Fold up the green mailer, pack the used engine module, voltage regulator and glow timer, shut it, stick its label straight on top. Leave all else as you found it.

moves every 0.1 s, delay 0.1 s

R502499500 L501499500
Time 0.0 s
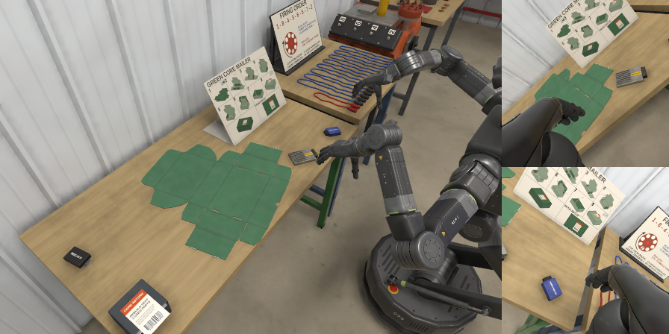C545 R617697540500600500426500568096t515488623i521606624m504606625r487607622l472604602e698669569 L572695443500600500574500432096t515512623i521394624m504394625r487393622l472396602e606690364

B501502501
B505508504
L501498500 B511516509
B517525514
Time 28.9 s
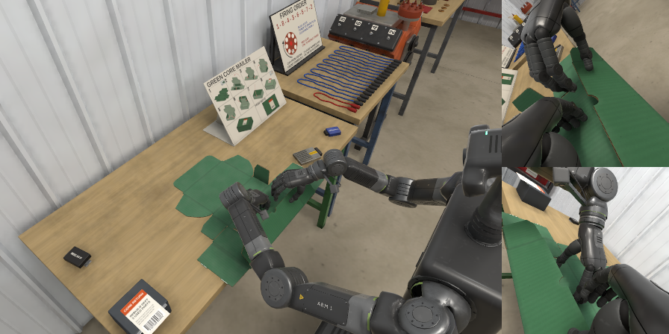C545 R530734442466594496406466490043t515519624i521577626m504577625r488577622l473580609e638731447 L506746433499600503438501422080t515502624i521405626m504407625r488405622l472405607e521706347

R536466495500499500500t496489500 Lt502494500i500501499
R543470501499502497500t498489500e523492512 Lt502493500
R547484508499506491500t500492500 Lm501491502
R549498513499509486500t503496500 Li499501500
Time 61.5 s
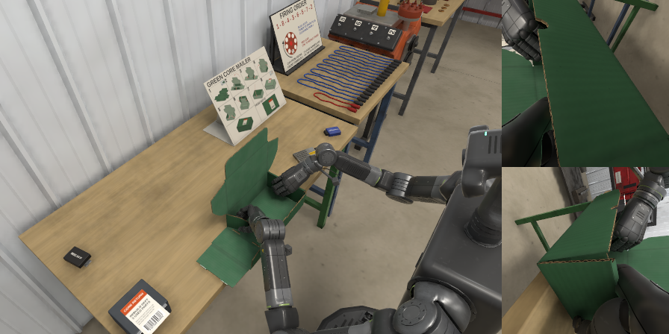C545 R528744461450579534441497420018t515531624i522563625m504564624r488566621l473566609e635728449 L493745419434573518466492406000t514462624i521450625m503451624r487453621l473453609e525726316

Rt500498500
Rm500501501
Ri500501500
hold
R502519503
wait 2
R503517503t500502500i500498500m500496499r500497500l500496500
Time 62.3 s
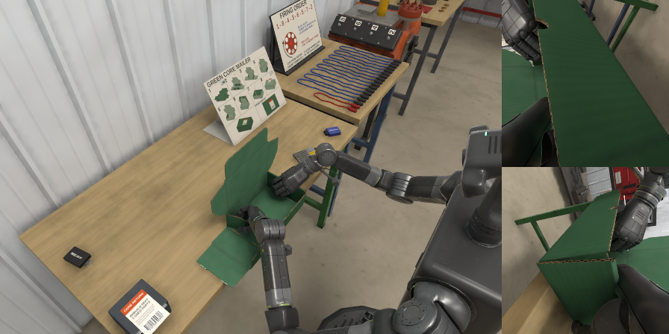C545 R528744461450579534441497420024t515527624i521566625m504566626r488566622l472568610e635728449 L493745419433573518466491406000t514462624i521450625m503451624r487453621l473453609e525726316

R503514503t500504500i500496500m500494499r500495500l500494500
R503512503m500495500r500495500l500494500
R502509503t500503500i500496500m500496500r500495500l500494500
R502507503t500503500i500496500m500496500r500495500l500494500
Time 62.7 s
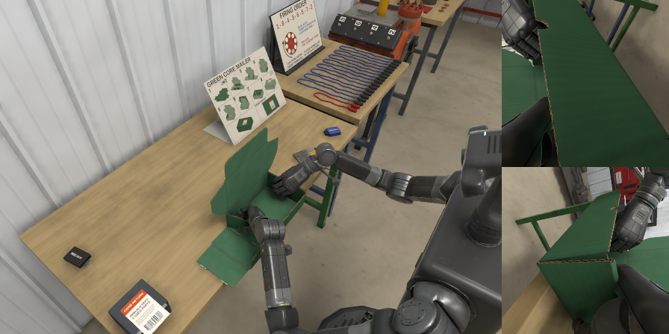C545 R528744461450579535441498420015t515531624i521562625m504560625r488561622l472562610e635729450 L493745419434573518466491406000t514462624i521450625m503451624r487453621l473453609e525726316

R503505503i500496500m500495500r500495500l500494500
Rt500503500i500496500m500495500r500495500l501494500
R502506503t500503500i500496500m499500500r500499500
Rt500503500i500496500m500501499l501499499
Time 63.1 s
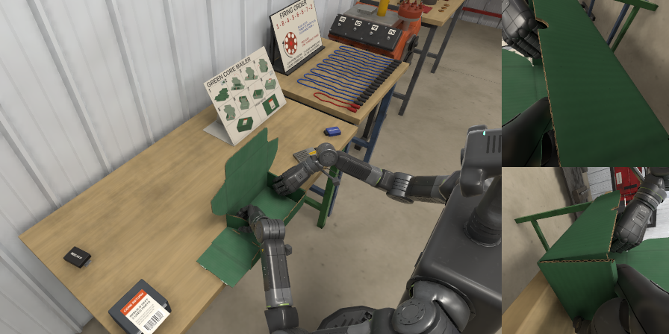C545 R528744461448578535441498419009t515534624i521557625m504557626r488557622l472556610e636729450 L493745419434573517466491406000t514462624i521450625m503451624r487453621l473453609e525726316

Rt500499500i500495500
R503511503t501510497i500495498m500495499r500497499l500497499
R503516503t502521492i499490495m500492498r500496498l500498499
R503521503t503530487i499486493m500491497r500495498
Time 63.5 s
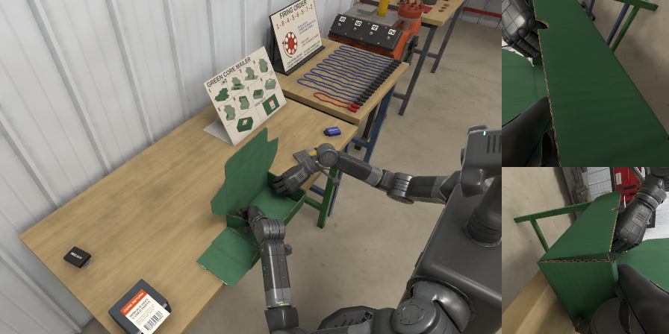C545 R528744461448578536441497419005t515535624i521555625m504555625r488556621l472555609e636729449 L493745419434573518466491406000t514462624i521450625m503451624r487453621l473453609e525726316

R503525504m501492496l501498499
R503525504i499486494l501499500
hold
R503525504
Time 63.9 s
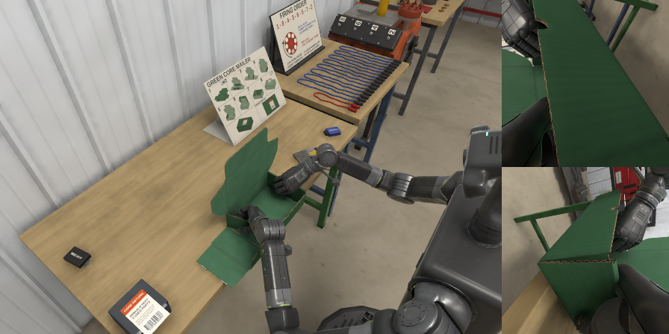C545 R528744461449578535441498420004t514536624i519554624m504555625r487555621l472556609e635729449 L493745419433573518466492406000t514462624i521450625m503451624r487453621l473453609e525726316

hold
Rt503522491i501490496m500494497r501497499
R503521504t501508498i500496499m500498499r500499500l500499500
R503517504t500499500i500501500m500501500r500501500l500501500
R502514504t500499500i499501500m500501500r500501500l500502500
R502511504t501498500i500502500m500502500r500502500l500502500
R502510504t501498500i500502500m500502500r500503500l500503500
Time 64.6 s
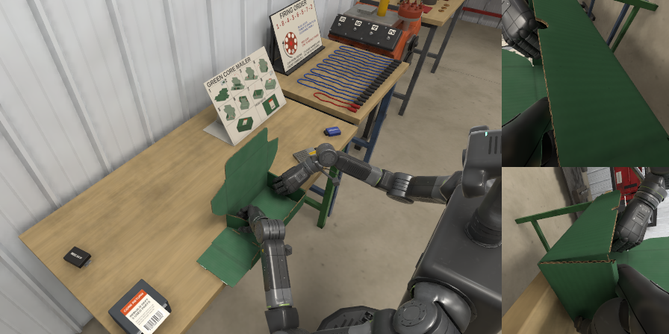C545 R528744461449579535441498419008t514534624i519557625m504557625r487557622l472557609e635729450 L493745419434573517466491406000t514462624i521450625m503451624r487453621l473453609e525726316

R502511504t501496500i500504500m500506500r500506500l500506500
R502515504i501505500l500507500
R502519504t500498500r500504500l500506500
R503520504e507509491
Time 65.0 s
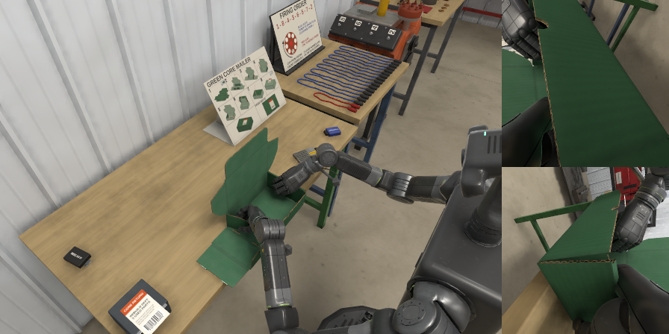C545 R528744461448578536441497419017t515530624i520561625m504563625r487563622l472564609e636729449 L493745419434573517466491406000t514462624i521450625m503451624r487453621l473453609e525726316

R503520504e507509492
Ri501501500
hold
Rt501497500i500504500m500504500r500503500l500503500
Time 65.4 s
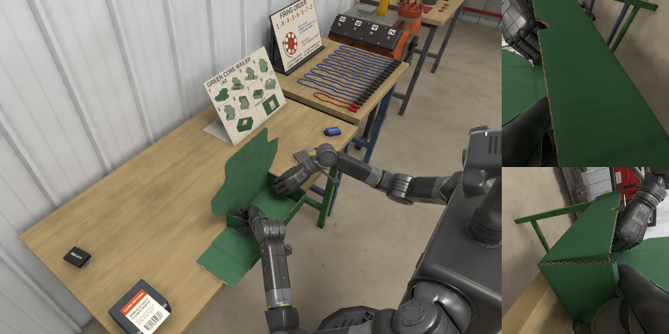C545 R528744461449579535441497420019t514530624i521563625m504563625r487564622l472566609e635729449 L493745419433573518466491406000t514462624i521450625m503451624r487453621l473453609e525726316

Rt501492500i500509500m500509500r500509500l500509500
Rt500486500i500514500m500514500r500511500l500513500
Rt500487500i500513500m500513500r500512500l501513500
Rr500509500
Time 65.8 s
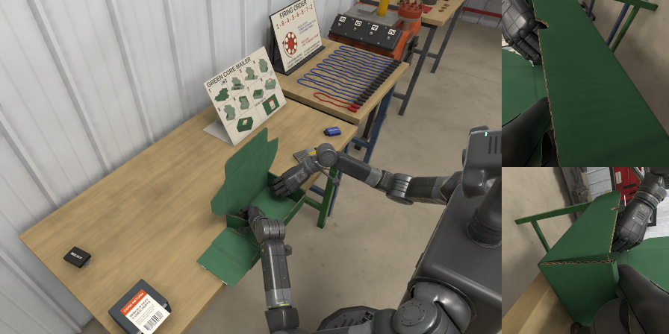C545 R528744461449579535441497420044t515517624i521577625m504577625r487575622l472579610e635729449 L493745419434573518466491406000t514462624i521450625m503451624r487453621l473453609e525726316

hold
hold
hold
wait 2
R502520504
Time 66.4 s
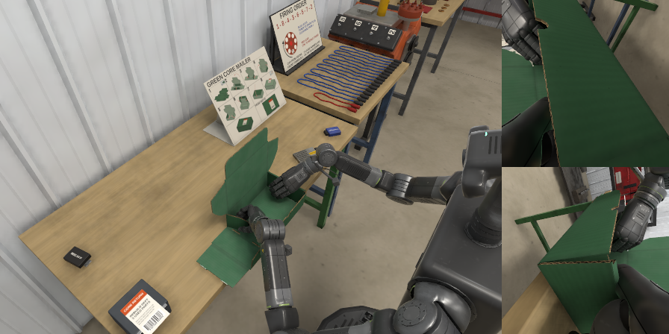C545 R528744461449579535441497420051t515514624i521580625m504580625r487581622l473583610e635729449 L493745419433573518466492406000t514462624i521450625m503451624r487453621l473453609e525726316

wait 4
R502521505
hold
hold
Rt500506500i500495500m500495500r500495500l500497500
hold
Ri500495500m500495500r500495500l500497500
Rt500504500i500496500m500495500r500495500l500497500
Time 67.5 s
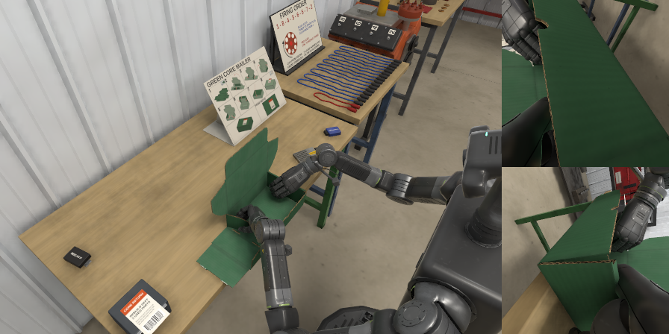C545 R528744461449579535441497420040t515519624i521574625m504575625r487575622l473579610e635729449 L493745419433573518466491406000t514462624i521450625m503451624r487453621l473453609e525726316

Ri500496500m500495500r500495500
Rt500503500i500496500m500495500r500494500l500497500
Rt500503500i500496500m500495500r500494500l500497500
Rt500503500i500496500m500495500r500494500
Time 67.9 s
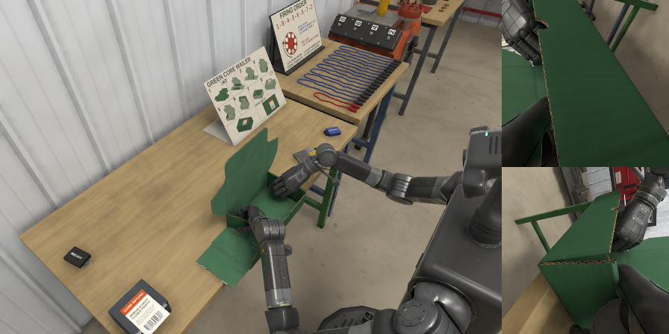C545 R528744461449579535441497420032t515522624i521570625m504569625r487569622l473576610e635729449 L493745419434573518466491406000t514462624i521450625m503451624r487453621l473453609e525726316

Rt500503500i500496500m500495500r500494500l500497500
Rt500503500i500496500m500495500r500494500l500497500
Rt500504500i500496500m500495500r500494500l500497500
Ri500496500m500495500r500494500l500496500
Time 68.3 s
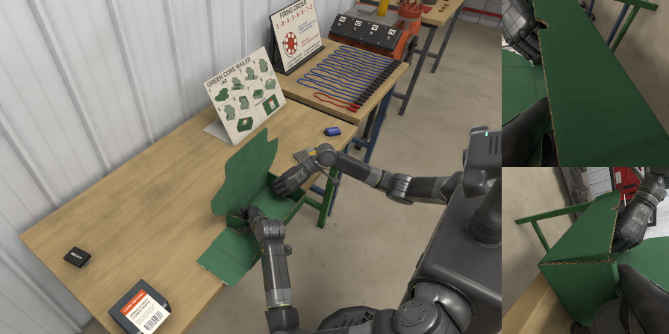C545 R528744461449579535441497420021t515527624i521564625m504562625r487560622l473572610e635729449 L493745419434573518466491406000t514462624i521450625m503451624r487453621l473453609e525726316

Rt500504500i500496500m500495500r500494500l500496500
Rt500504500i500496500m500495500r500494500l500495500
Rt500504500i500496500m500495500r500494500l500495500
Rt499504500i500496500m500495500r500499499l500494500
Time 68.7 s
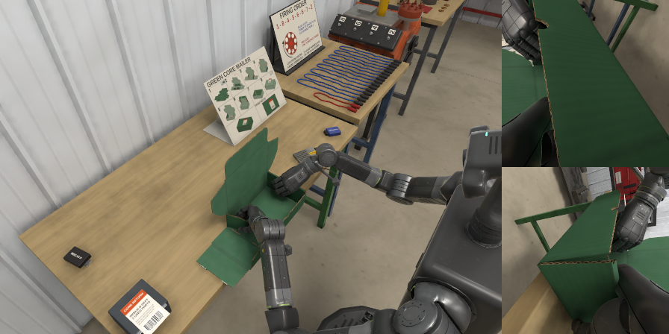C545 R528744461449579535441497419013t516531624i521560625m504557626r487556623l472566610e635729449 L493745419434573518466491406000t514462624i521450625m503451624r487453621l473453609e525726316

Rt499504500i500496500m500497500l500494500
Rt500504500i500496500m500500499l500494500
Rt500499500i500495500l500494500
Rt500499500i500495500l500494499
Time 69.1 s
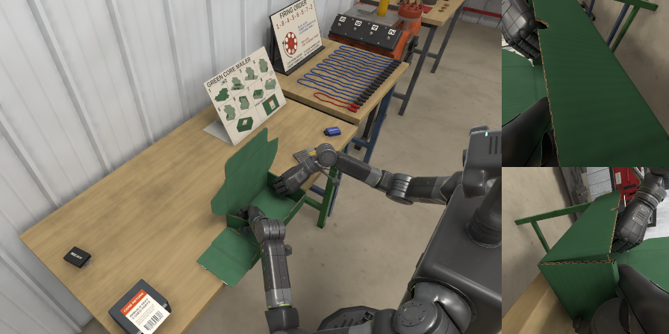C545 R528744461449579535441497419008t515533625i521556626m504556625r487556622l472559610e635729449 L493745419434573518466491406000t514462624i521450625m503451624r487453621l473453609e525726316

Rt500506498i500498499m500497499l500493499
Rt501516496i500494497m500495499r501498499
Rt502523492i499490495m500493497r501497499l501499500
Rt503523491i499490495l501498500
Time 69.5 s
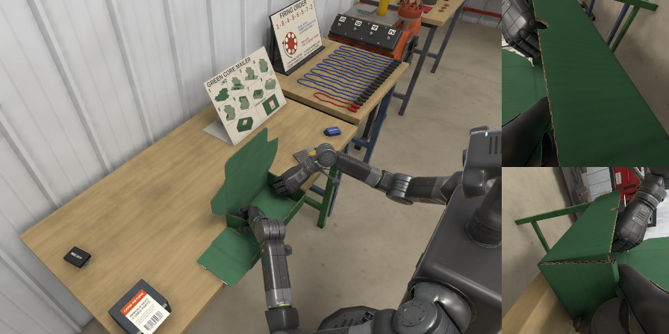C545 R528744461450579535441498419004t515535624i521554625m504555625r488555621l472555610e635729449 L493745419434573518466491406000t514462624i521450625m503451624r487453621l473453609e525726316

Rt503523491i499490496m500493497
hold
Rm501493497l501497499
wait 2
R503515505502498504500t501512496i500495498m500497498r500499500l500499500
R503509505t499500500i500501500m499500500r500501500l500501500
R502503505501498505500t500499500m499501500l500501500
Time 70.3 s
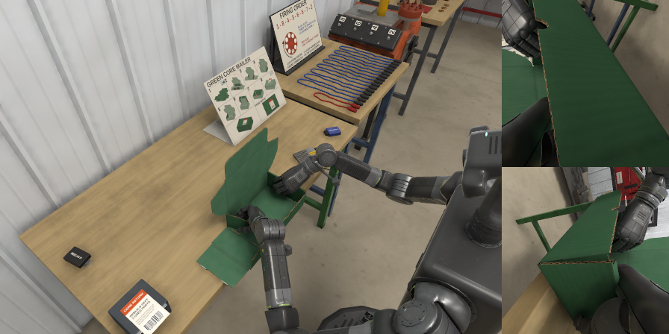C545 R528744461450579535441498419005t515535624i521555625m504555625r488556622l472555610e635729449 L493745419434573518466492406000t514462624i521450625m503451624r487453621l473453609e525726316

R502499505501497506500t500498500i500501500m500501500r500502500l500502500
R502498505499496506500t500498500i500501500m500502500r500502500l500502500
R502500504498496506500t500497500i500502500m500502500r500503500l500503500
R502505504i500504499m500506499r500505500l500507499
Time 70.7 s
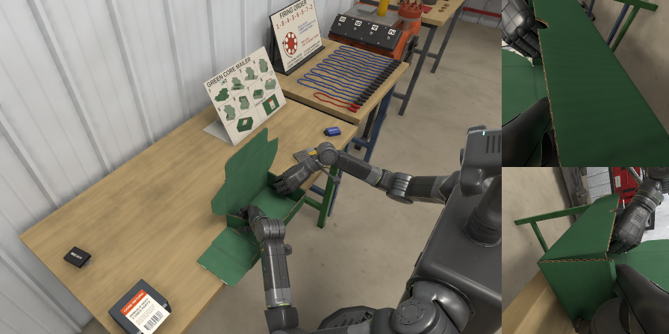C545 R529743461445577532444494417012t515532624i521558626m503558626r488559622l472558610e636729450 L493745420434573517466491406000t514462624i521450625m503451624r487453621l473453609e525726316

R502510503t500499500i500505499m501505499l501507499
R502514503500499501500i500504500m501503500
R502517503i500501501l500502500
R502521503
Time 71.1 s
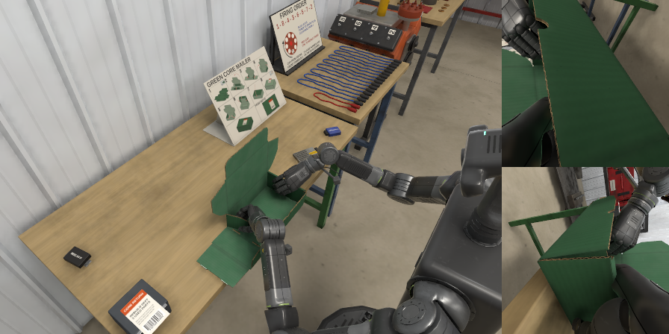C545 R528743461444577531444493417017t515531624i521563625m504563625r488563622l473565609e636729449 L493745419434573517466491406000t514462624i521450625m503451624r487453621l473453609e525726316

R502523504
R502524504
hold
hold
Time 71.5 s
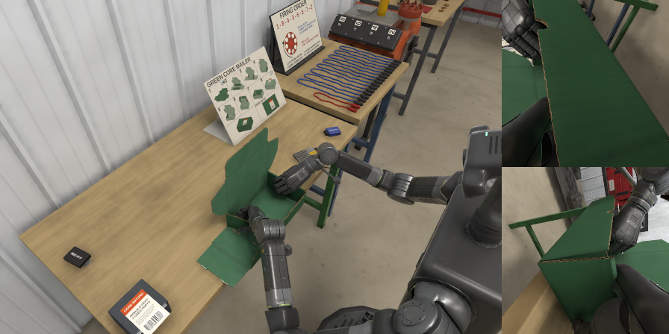C545 R529744461445578530444492418017t515531624i521562626m504563626r488563622l472565609e636729449 L493745419433573518466492406000t514462624i521450625m503451624r487453621l473453609e525726316

hold
R499501506501499497500t500495500i500506500m500505500r500505500l500505500
R497480506499501492500t500490500i500511500m500511500r500511500l500511500
R495459505495501489500t500485500i500516500m500515500r500514500l500513500
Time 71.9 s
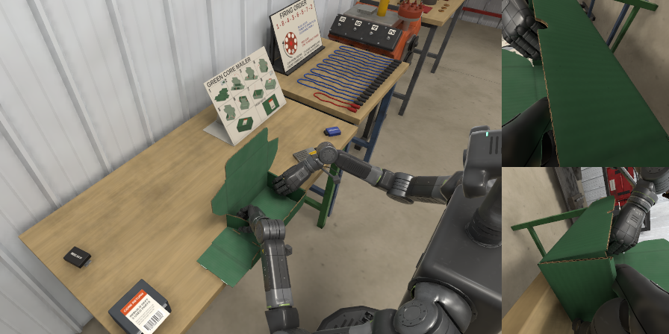C545 R529741462453583529443496418026t515526624i521567626m504568626r488568622l472570609e632726452 L493745420434573517466491406000t514463624i521450625m503452624r487453621l473453609e525727316

R499451499491502486500t500483500i500517500m500517500r500515500l500517500
R504458495487507488500t500487500i500513500m500512500r500513500l501510500
R507471493486514493500l501504500
R508483492487519498500l500503500
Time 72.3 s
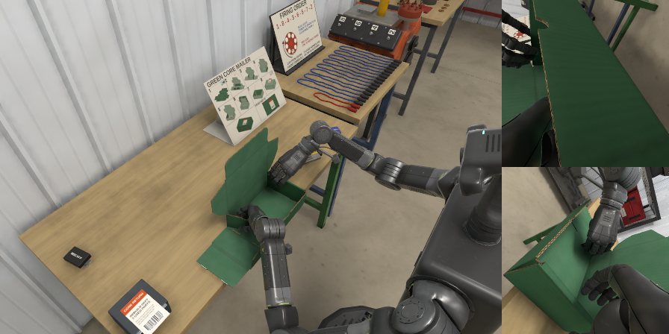C545 R530726461468593519436494423059t515510625i521584626m504584626r488584622l473585609e624717457 L493745420434573517466491406000t514463624i521450625m503452624r487453621l473453609e525726316

R508491492489522502500
R508495491490524504500
R508497491491525505500e516522485
R507498491492525506500
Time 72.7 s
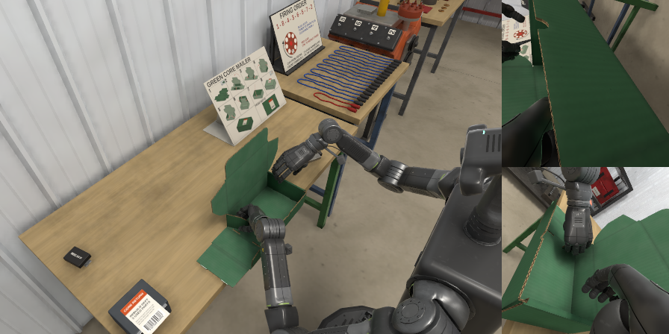C545 R534722457470594514414480453062t515508624i521585626m504585626r488586622l473588610e630723453 L493745420434573517466491406000t514463624i521450625m503452624r487453621l473453609e525726316

R507499491492524506500
R507499492492524506500
R507498492492524506500
R507498491492524505500
